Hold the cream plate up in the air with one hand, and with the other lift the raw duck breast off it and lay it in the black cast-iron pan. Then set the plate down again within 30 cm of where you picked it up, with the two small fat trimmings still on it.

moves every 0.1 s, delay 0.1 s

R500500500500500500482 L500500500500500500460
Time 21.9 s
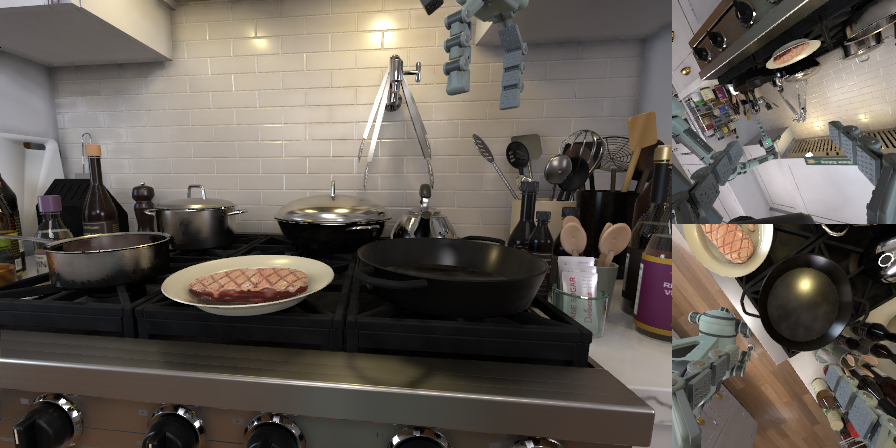C509 R548478352500600500578500562116e532457279 L438492268552507585416487553116e376567210

R496501500500499501500 L503504505500500504460
R489504501501498502500e488501498 L508510512501500510460
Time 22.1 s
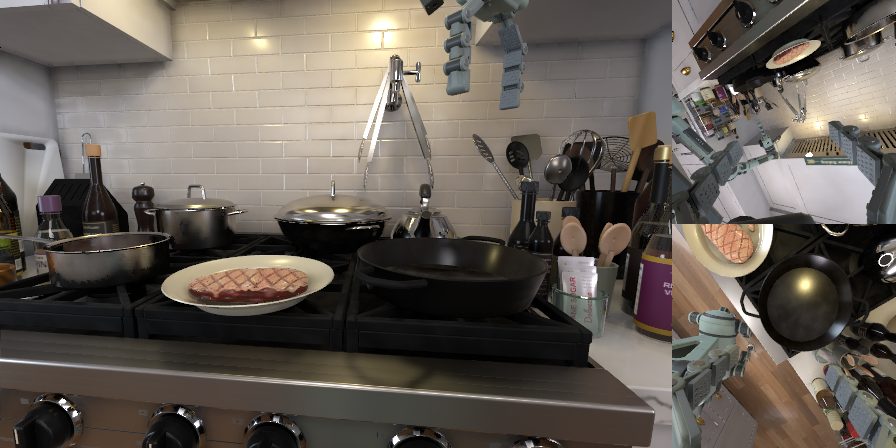C509 R547478352499600500578500563116e532457279 L438493269552508585416484553116e376566210

R483506502502497503500e480502497 L511515518502500514500
R478508503503495503500e479503496 L512518521502500516460
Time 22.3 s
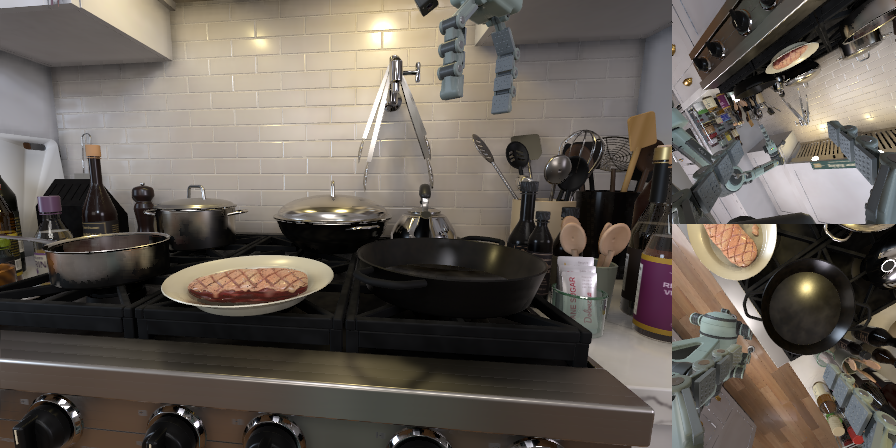C509 R544479353497600502577501564101e528457278 L441496273551512585419475552105e376566212

R474509503504494504500e477504495 L513518522502500517460
R470510503504494505500e476504494 L514518522502500517460
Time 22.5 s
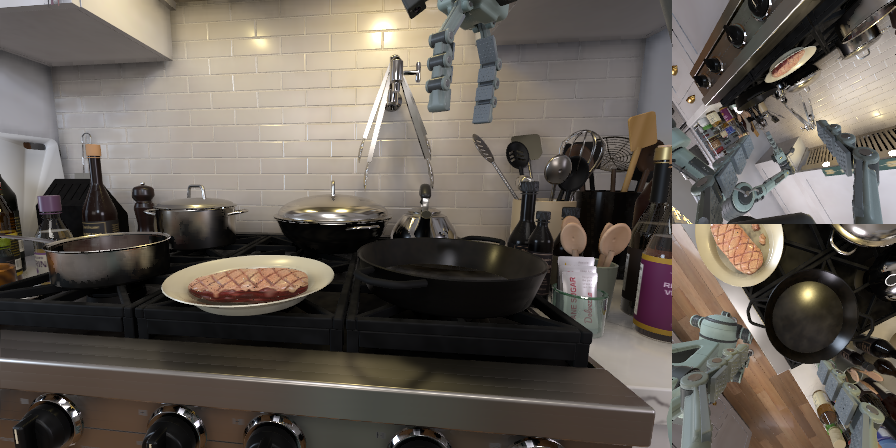C509 R538481353494600504573501568098e523458277 L444500278549518585423464552077e376564214

R467510504504493505500 L514518522502500517463
R467511503504493506500 L513518522502500518500
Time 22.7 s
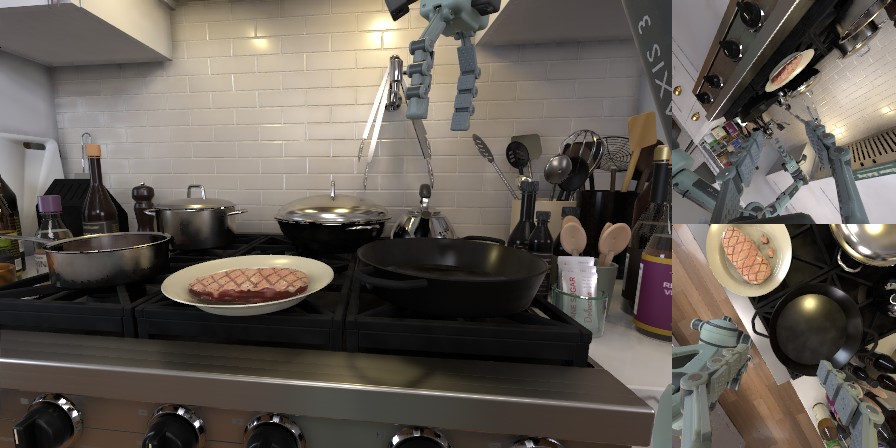C509 R531483354490599507570502572098e519459275 L447504283547523586428453552048e376563217

R467511503504493506500 L513518522502500518500
R467511503504493506500 L513518522502500517500
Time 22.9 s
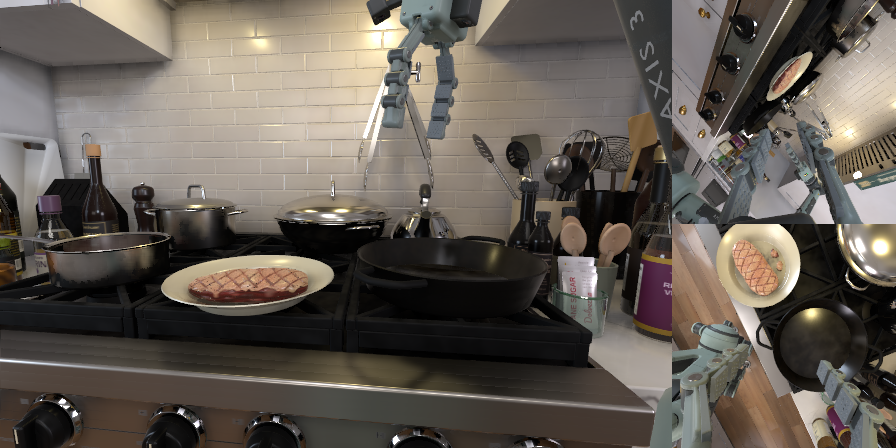C509 R523486355485598509566503575098e516459273 L450508288543528586435443551040e377560220

R466511504504493506500 L513519522502500517500
R467511504504493506500e493501490 L513519522502500518500
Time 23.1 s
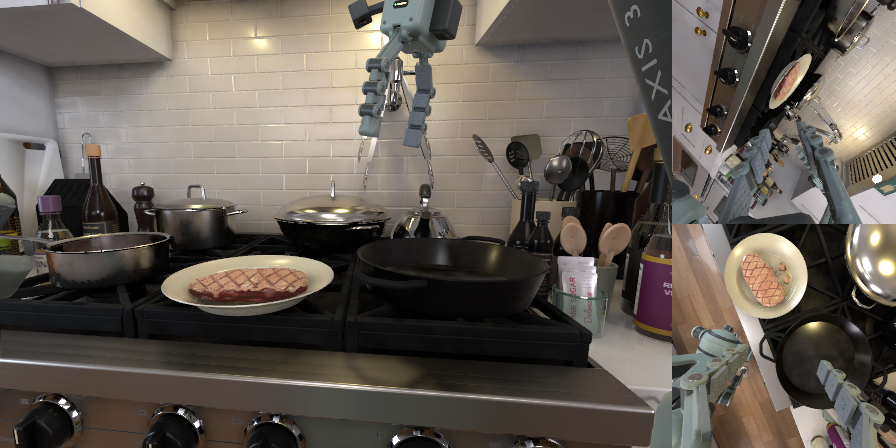C509 R516489356480597511561503579098e513460271 L453512293539532586443435550040e377558224

R467511503504492506500e495501490 L513517522502500518500
R467511503505492506500e494502491 L513516522502500518500
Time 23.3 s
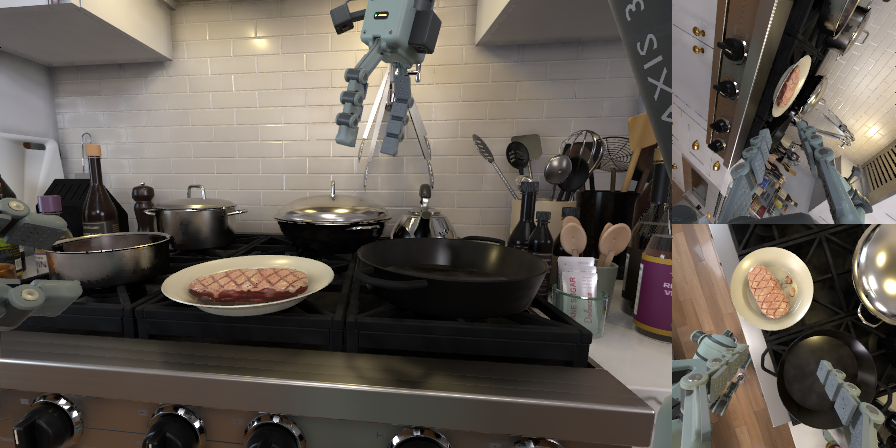C509 R509491356475596513556503583098e512460269 L456516298535536587453427549040e378556227

R466511503505493506500 L511517521502500517500
R466510503504493506500e484506496 L510516520502500517500
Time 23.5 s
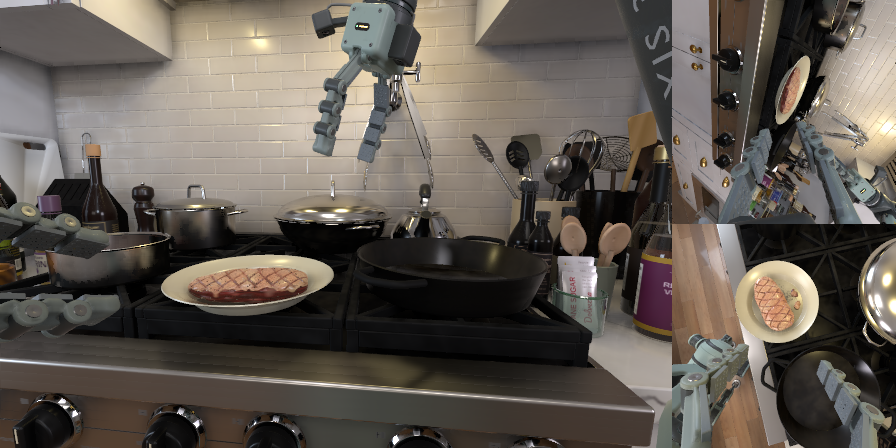C509 R501494357470594515552503586098e510461267 L458520303530539587463420548040e380553231

R467510503504493506500e482507498 L509515520502500517500
R468511504504493506500 L508514521502500517500
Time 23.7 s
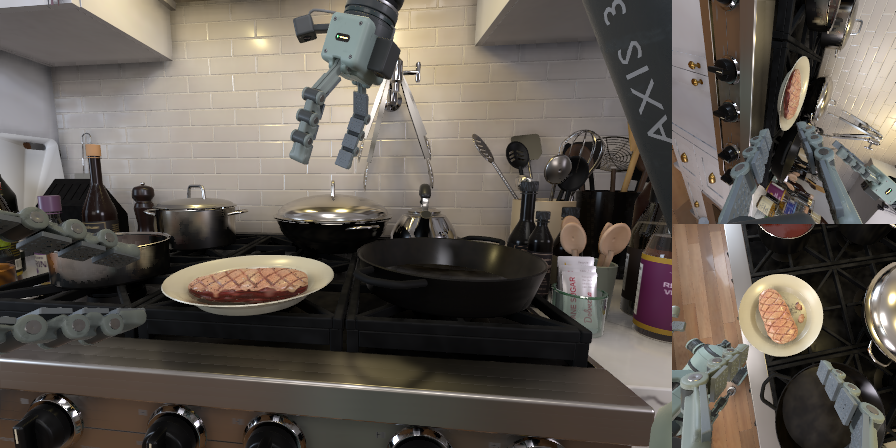C509 R494496358465592516547502588098e506463266 L460523307525541588474416547040e381551235

R470510503504494505500 L508515524502500516500
R473509502503494505500 L508516527502500516500
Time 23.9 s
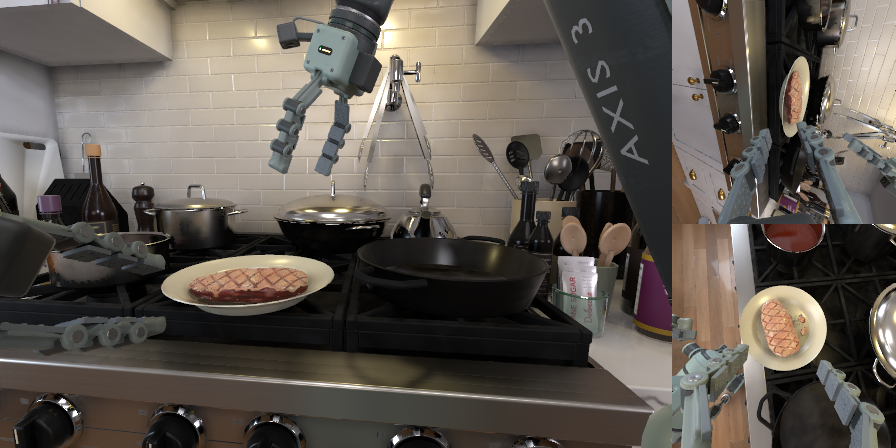C509 R487498358461591517542501591098e504464266 L462526312519543588485412546040e383548238

R478508502503495504500 L507516527502500516500
R483506503502496503500 L505513525502500515500
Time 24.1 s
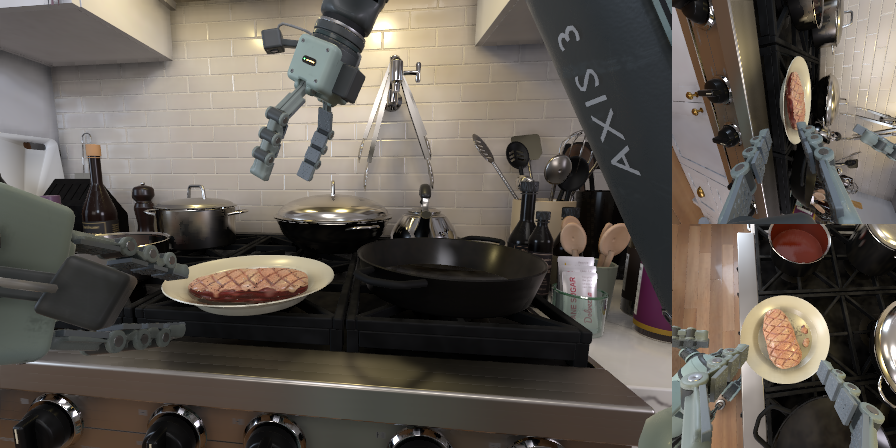C509 R482500359458589517538501592098e503464265 L464530319514544589496411545040e385547242

R489503501501498502500 L503508517501500511500
R495501500501499501500 L501504507
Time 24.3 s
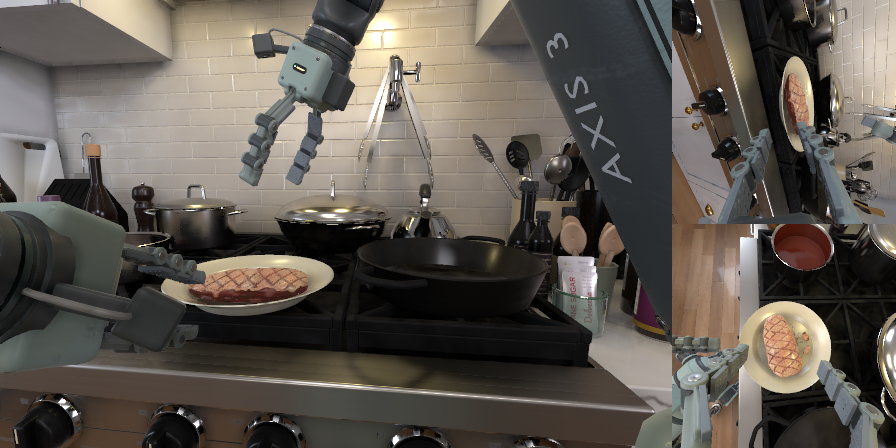C509 R479501359456588517537500593098e502464265 L464532323510544589504410544040e387545244

hold
hold
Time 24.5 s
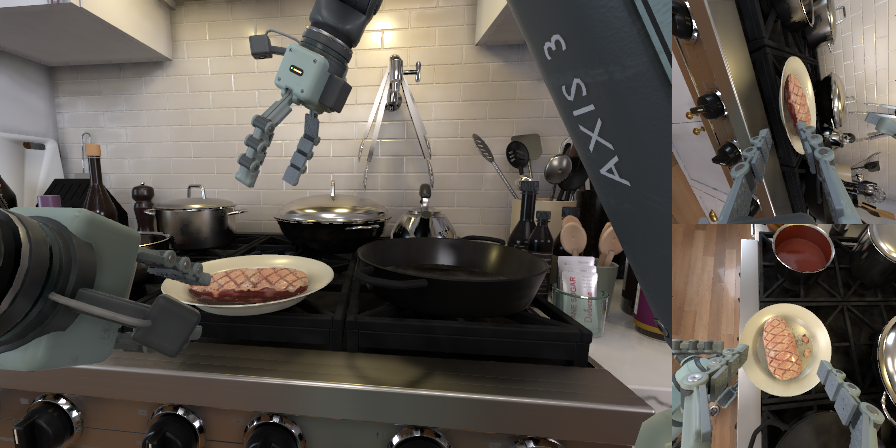C509 R479501359456588517536500593098e502464265 L464533323509544589505410544040e387545245

L500500502
L501503508
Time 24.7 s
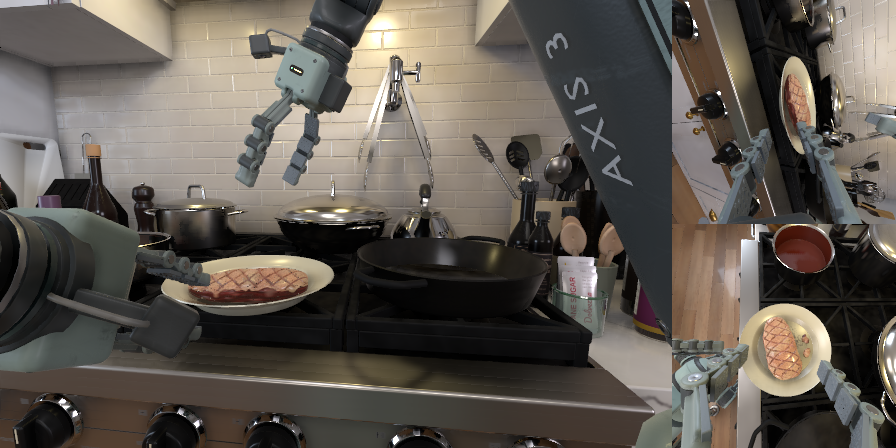C509 R479501359456588517536500593098e502464265 L464533323510544589505410544040e387545245

L502507515
L502510520
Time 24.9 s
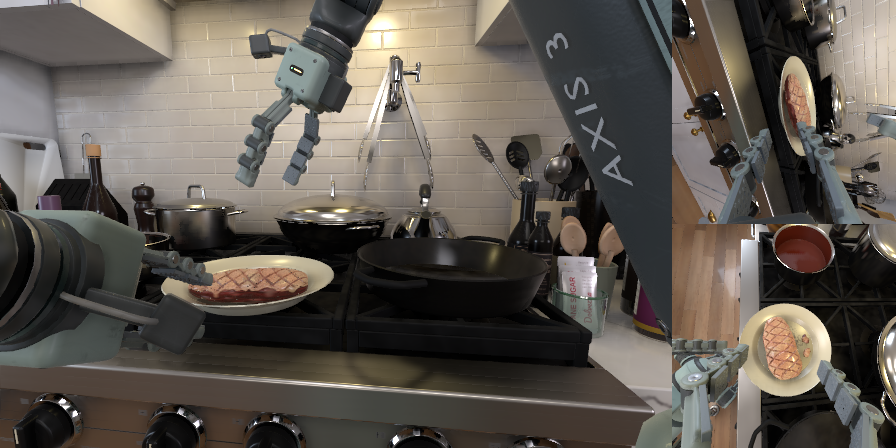C509 R479501359456588517536500593098e502464265 L465534326510544589505410544040e388546246

L502511523
L502510521
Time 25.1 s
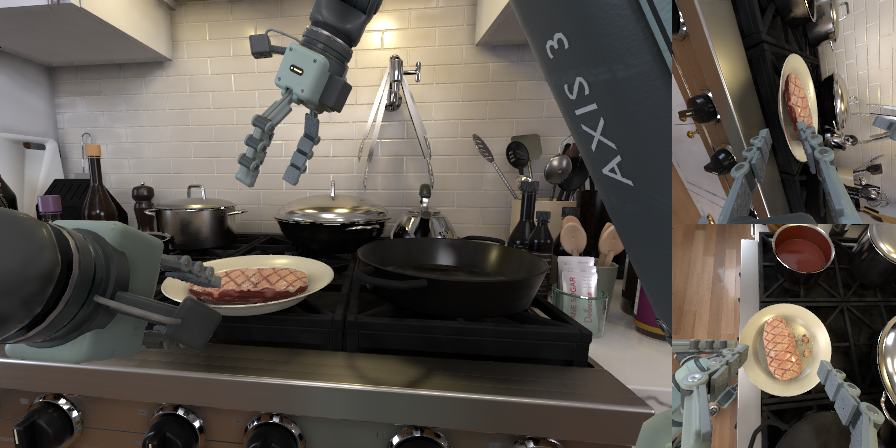C509 R479501359456588517536500593098e502464265 L465536332509544589505410544040e389548247

L502509517
L501507515
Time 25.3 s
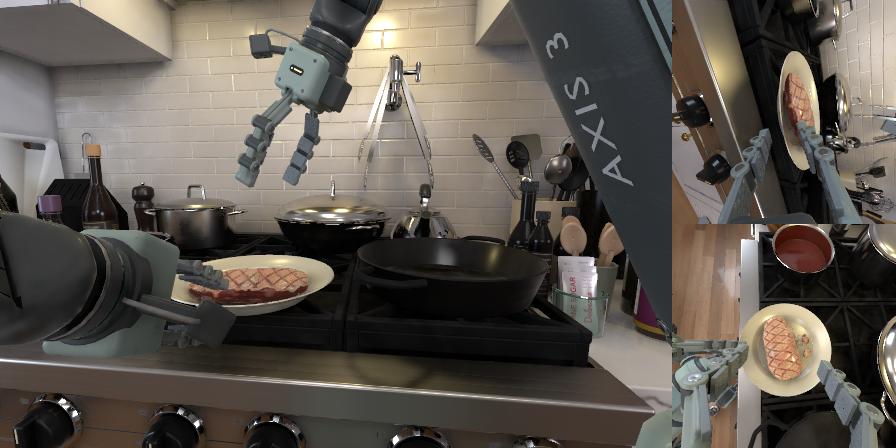C509 R479501359456588517536500593098e502464265 L465538336510544589505410544040e390549249

L501507514
L502507513
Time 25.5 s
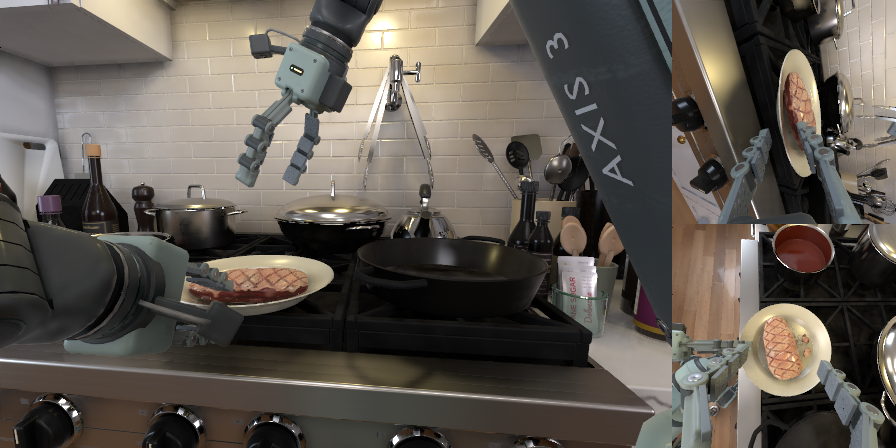C509 R479501359456588517536500593098e502464265 L466540339510544589505410544040e391550250

L502506512
L501504507
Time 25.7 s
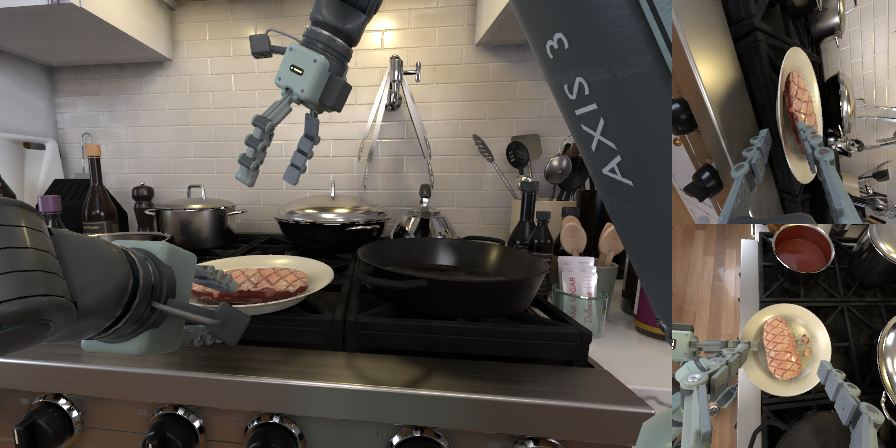C509 R479501359456588517536500593098e502464265 L466541342510544589505410544040e392550251

hold
hold
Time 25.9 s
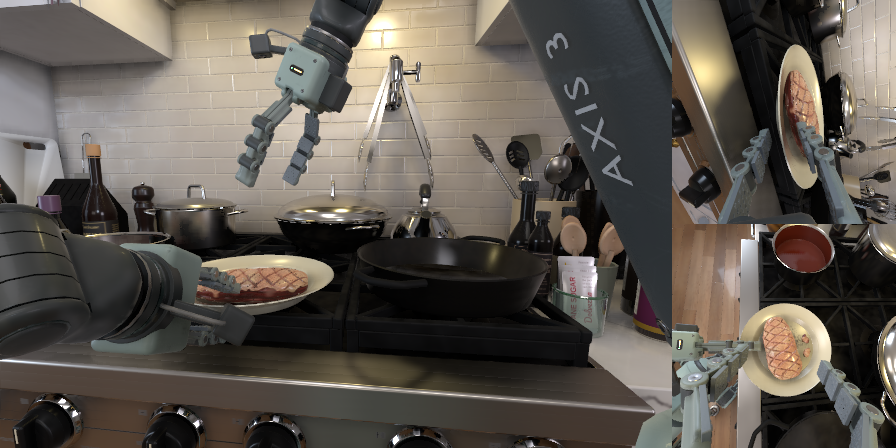C509 R479501359456588517536500593098e502464265 L466542342510544589505410544040e392551251

L500499500501500500460
hold
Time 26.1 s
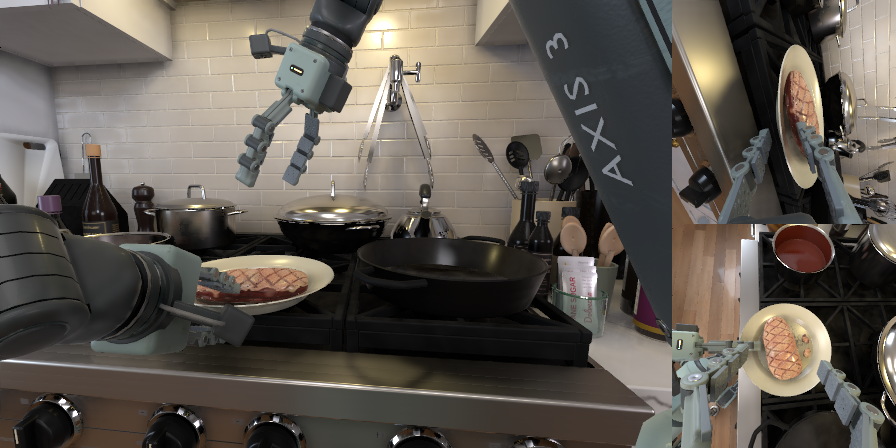C509 R479501359456588517536500593098e502464265 L466542342510544589505410544040e392551251

hold
hold
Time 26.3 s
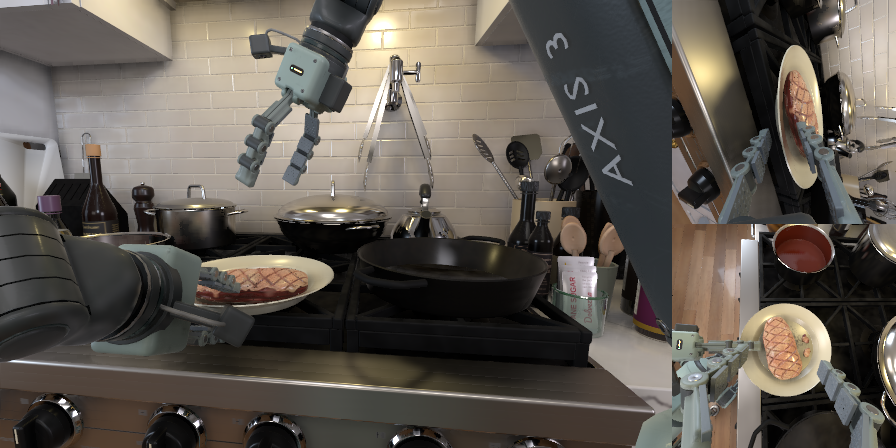C509 R479501359456588517536500593098e502464265 L466542342510544589505410543034e392551251

hold
hold
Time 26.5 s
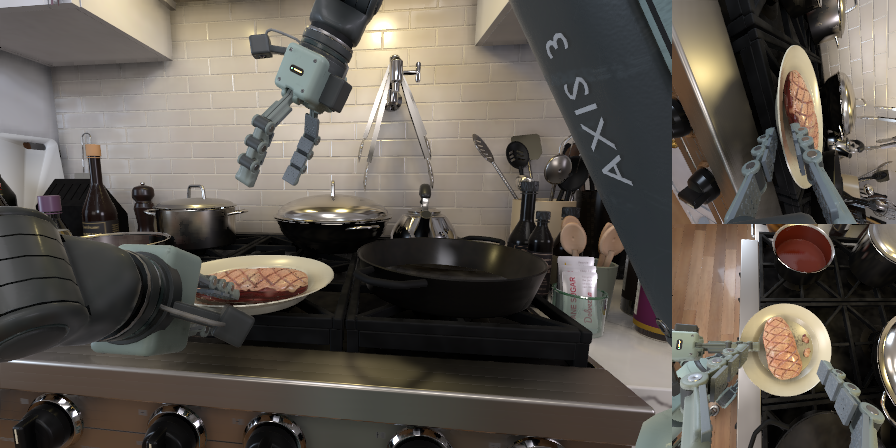C509 R479501359456588517536500593098e502464265 L466542342510544589505410544010e392551251

hold
R500500500
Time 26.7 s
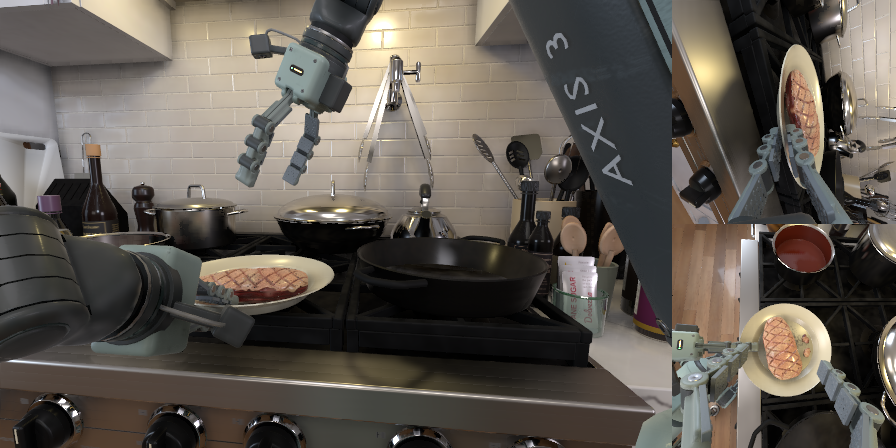C509 R479501359456588517536500593098e502464265 L466542342510545589505411544009e392551251

L500497500
L500492500
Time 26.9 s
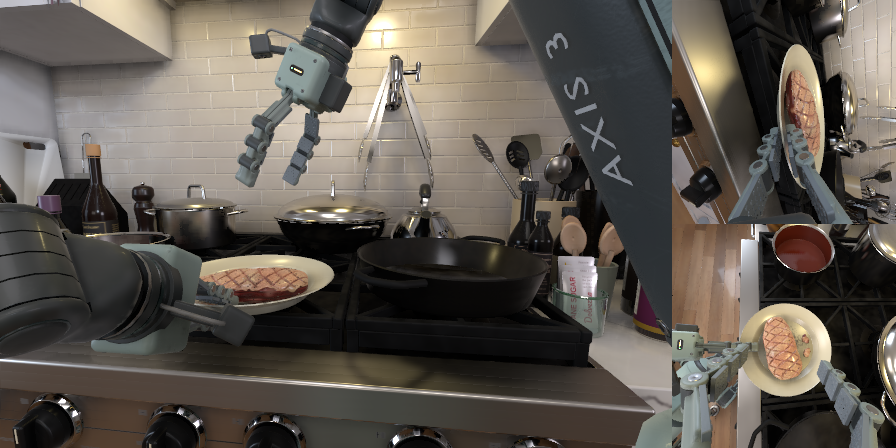C509 R479501359456588517536500593098e502464265 L466542342510545589505411545009e392550251

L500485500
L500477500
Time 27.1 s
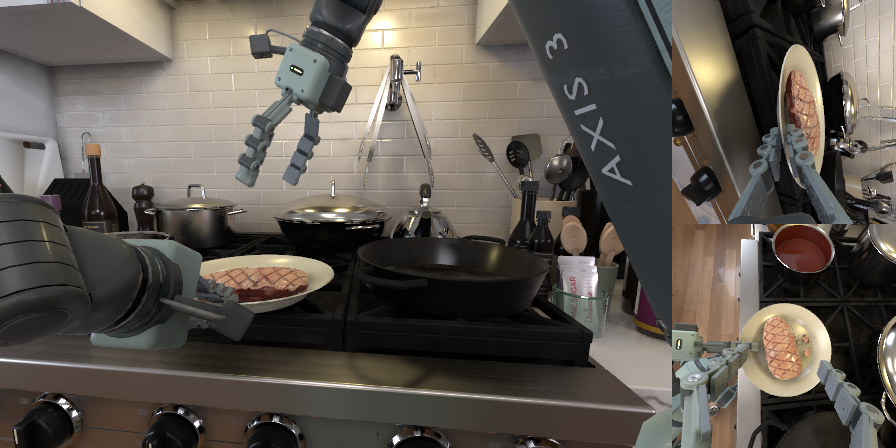C509 R479501359456588517536500593098e502464265 L466540342509547588505412547009e393548252

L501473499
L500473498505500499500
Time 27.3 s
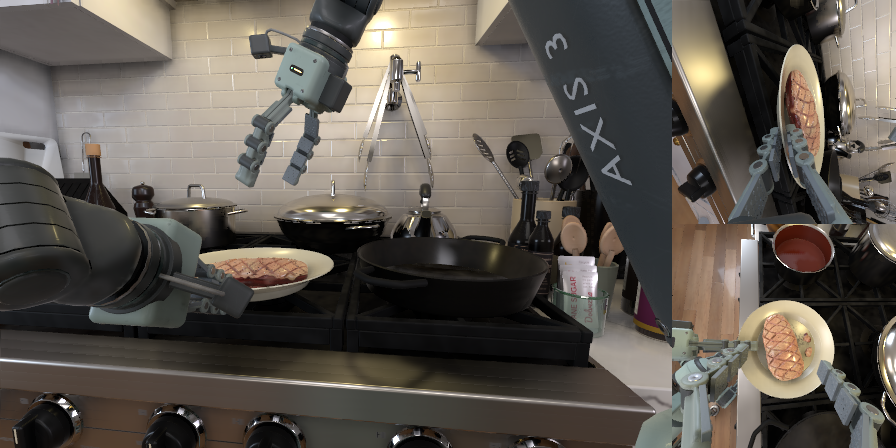C509 R479501359456588517536500593098e502464265 L466534342510546588505411545016e393545252

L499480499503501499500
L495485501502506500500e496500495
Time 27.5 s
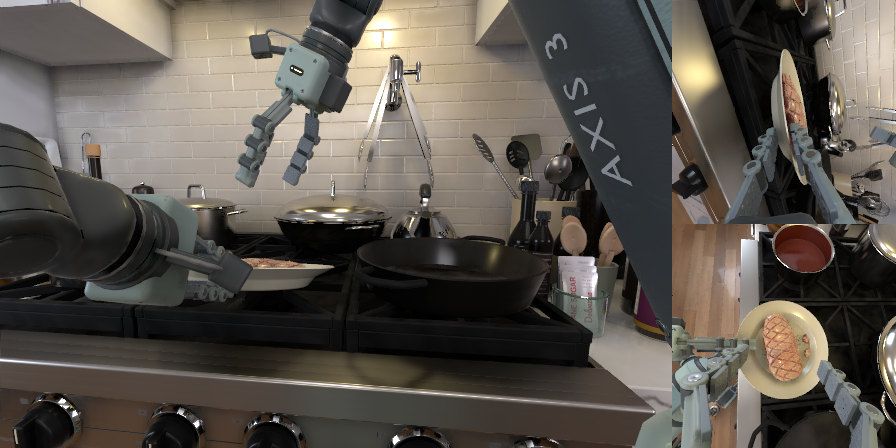C509 R479501359456588517536500593098e502464265 L466530342510544589505410544022e393543253

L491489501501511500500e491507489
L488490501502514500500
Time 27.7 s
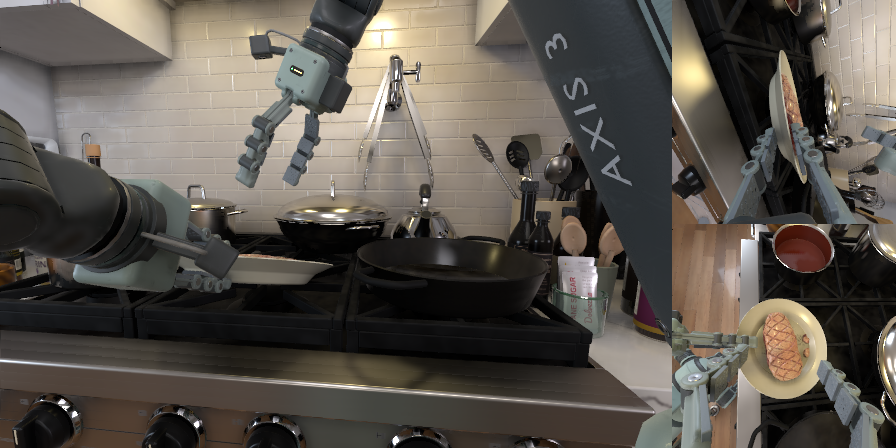C509 R479502359456588517536500593098e502464265 L464528343518545588509411544024e392545250

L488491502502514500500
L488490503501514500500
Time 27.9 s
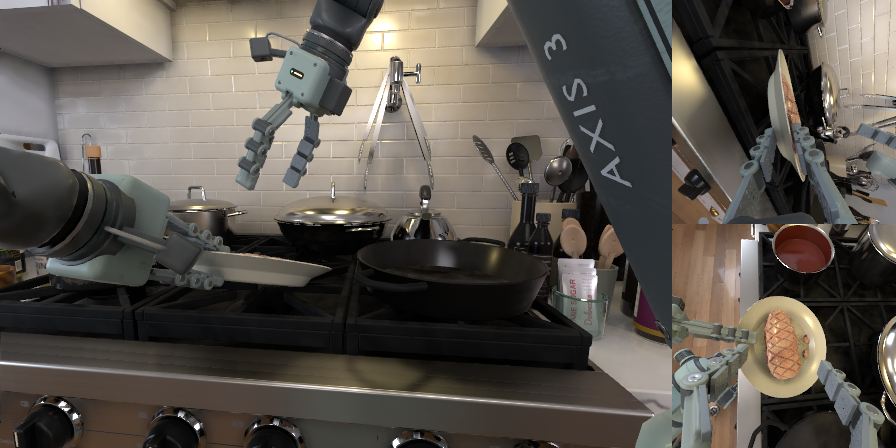C509 R479502359456588517536500593098e502464265 L461527343527544586513410542025e389547247

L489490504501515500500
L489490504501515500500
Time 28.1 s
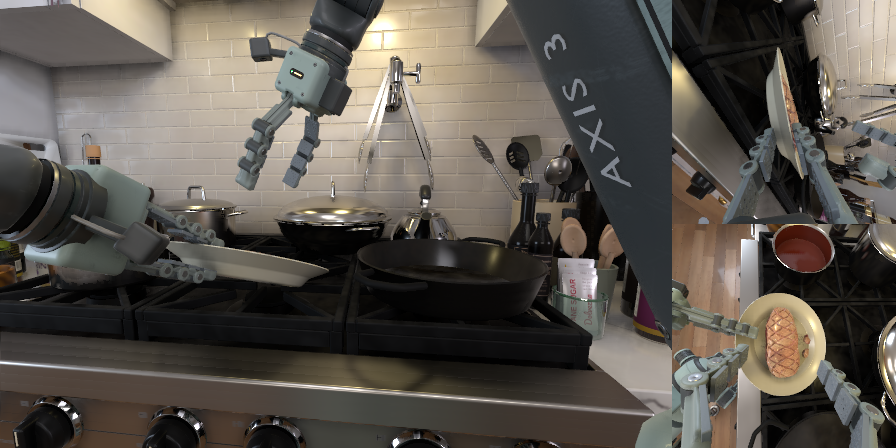C509 R479502359456588517536500593098e502464265 L459525344536544582518410541027e388547245

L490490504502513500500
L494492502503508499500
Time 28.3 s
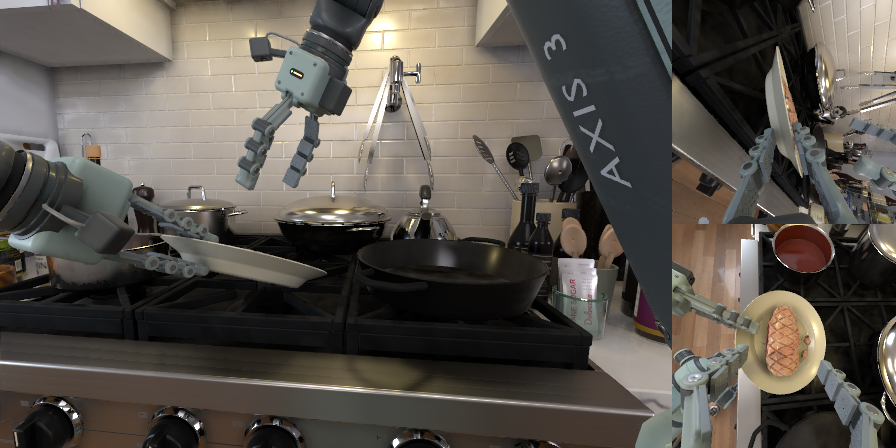C509 R479502359456588517536500593098e502464265 L457524345545546577523411540026e388547245

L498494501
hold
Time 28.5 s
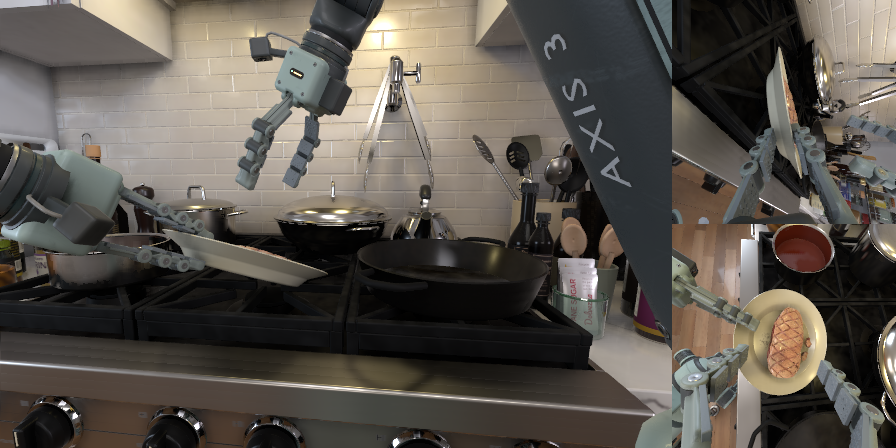C509 R479502359456588517536500593098e502464265 L456523346547545576524411539025e388548245

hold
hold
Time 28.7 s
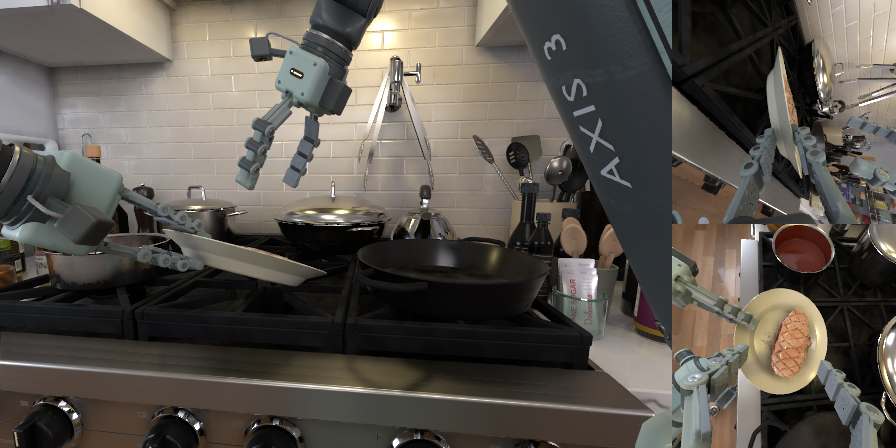C509 R479502359456588517536500593098e502464265 L456523346546545576524411539025e388547245

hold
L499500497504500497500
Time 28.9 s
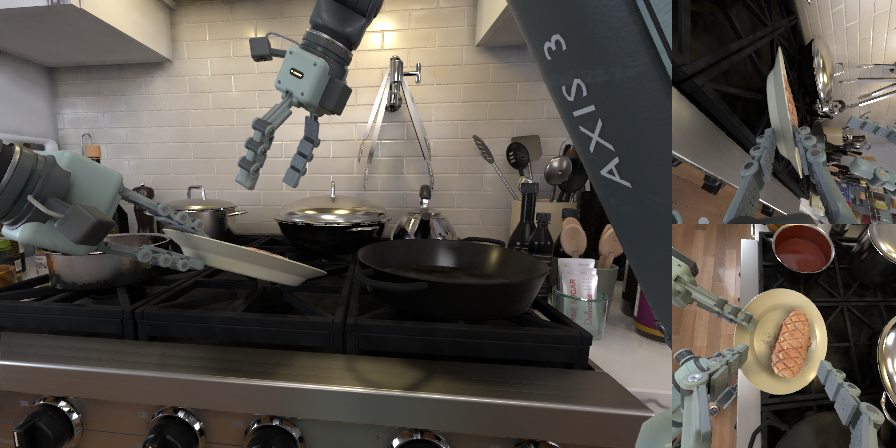C509 R479502359456588517536500593098e502464265 L456523346546545576524411539024e388547245

L498503495506500496500
L497507493508500495500
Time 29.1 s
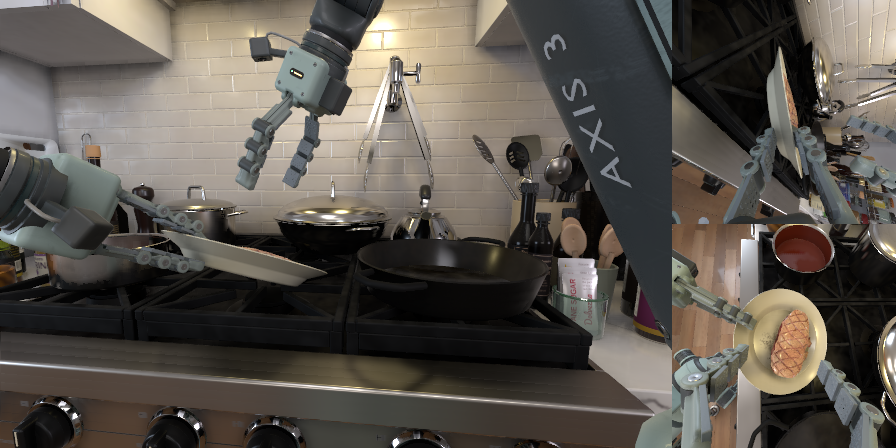C509 R479502359456588517536500593098e502464265 L456524345547543577522410536024e387550243

L496509492509500495500
L496511491509500494500
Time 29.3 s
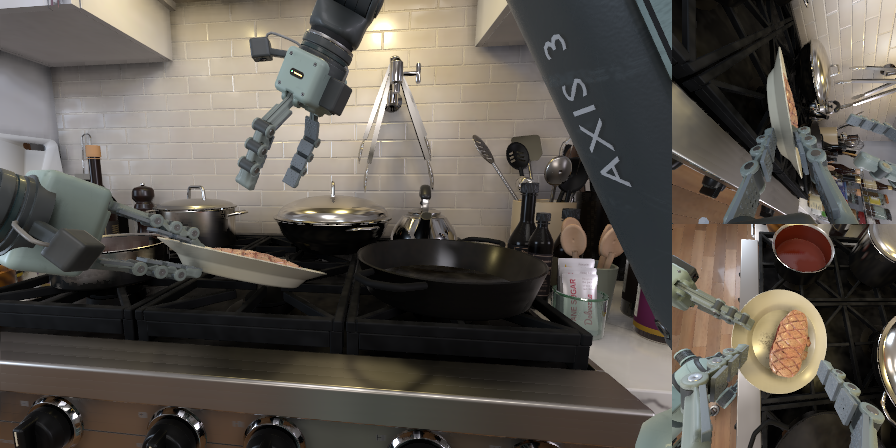C509 R479502359456588517536500593098e502464265 L455527343548537580519407532024e385555240

L497513491509501493500
L497514492510501493500
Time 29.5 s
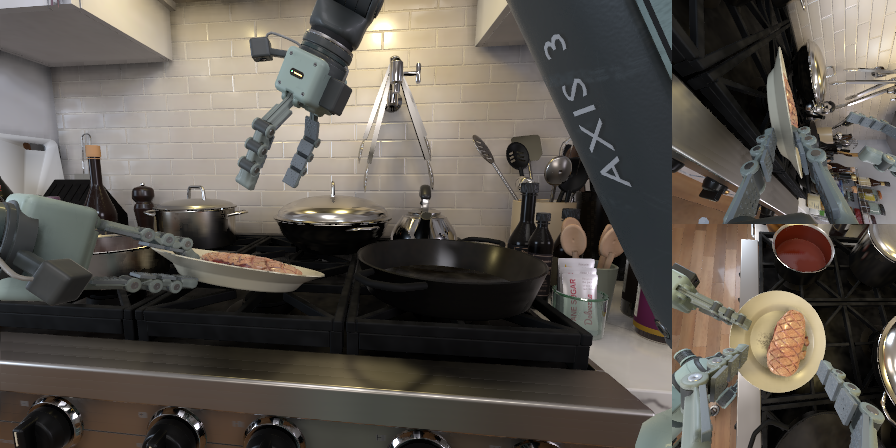C509 R479502359456588517536500593098e502464265 L454530341550531581515405527024e384562236

L497514493510500493500
L497513493510500494500
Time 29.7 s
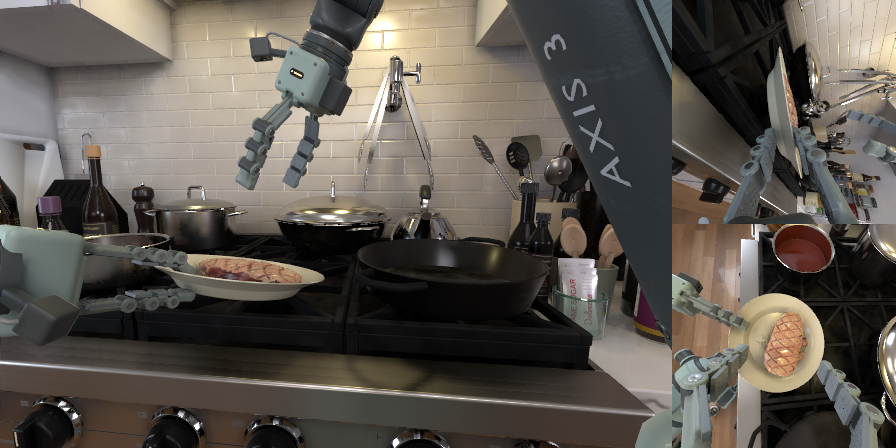C509 R479502359456588517536500593098e502464265 L453534340550524583511403521024e384569231

L499512494509501494500
L499511495508501494500
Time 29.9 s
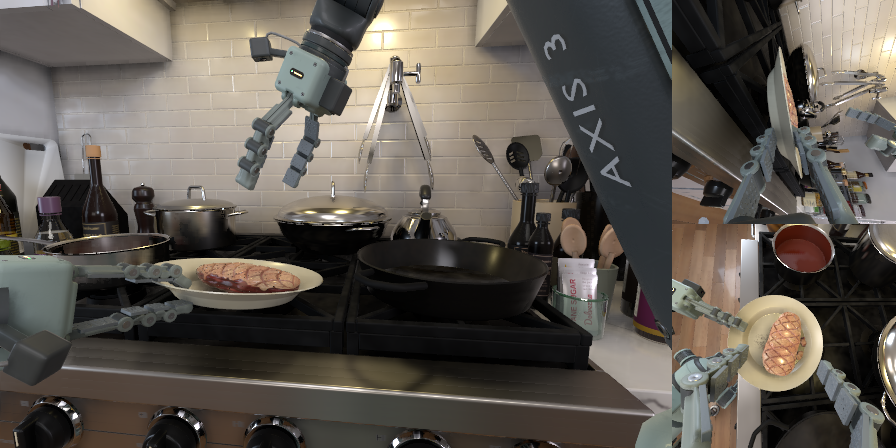C509 R479502359456588517536500593098e502464265 L453537339552517584508402516024e384574227

L500510496508500494500
L499509496508500495500
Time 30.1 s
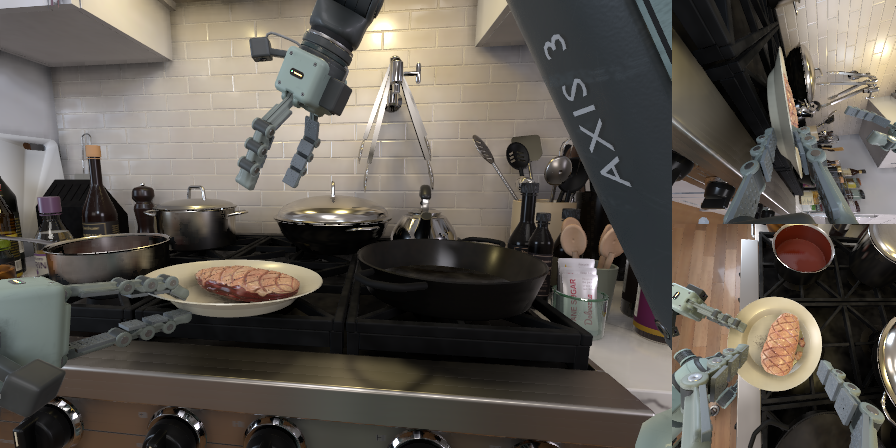C509 R479502359456588517536500593098e502464265 L452540338552512585504401511024e385579224

L499507497507501496500e505518491
L500504498505500496500e503512494
